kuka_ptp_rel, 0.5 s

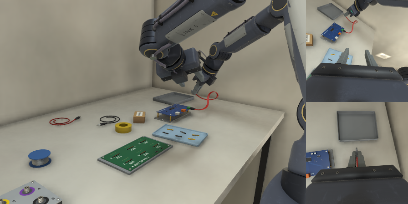R joints 36 25 -6 81 -7 28 151, 510 -603 874, 48 -26 -84, -25 -96 16, 5. L joints -60 46 -37 87 75 63 100, 411 -228 996, -12 -84 -53, -93 -9 36, 50. Torso joints 406. Base. Camera 181 470 1131, 43 -86 -27, -89 -46 3

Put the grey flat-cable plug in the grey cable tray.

R: PTP_REL {A1 -1.25, A2 15.92, A3 1.74, A4 -25.21, A5 -2.56, A6 8.94, A7 -0.10}
R: GRIP(0.0)
L: PTP_REL {A1 -0.04, A2 -0.04, A3 0.00, A4 0.07, A5 0.01, A6 -0.04, A7 -0.04}
